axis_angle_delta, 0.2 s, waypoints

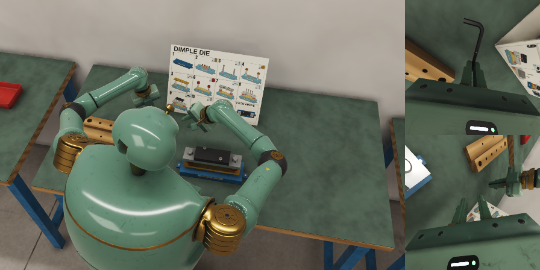R 494 130 160, 0 70 -71, 1 71 70, 24. L 538 333 78, 13 -13 -98, 75 -63 18, 6. Base. Camera -340 -391 1352, 54 29 -79, 48 -88 0

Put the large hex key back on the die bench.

right position: 0.0 0.0 0.0; rotation: 0.40 0.56 0.72 0.2
left position: 2.0 3.1 -1.3; rotation: 0.38 0.43 0.82 11.6; gripper: 0.0
base: 0.0 0.0 0.0
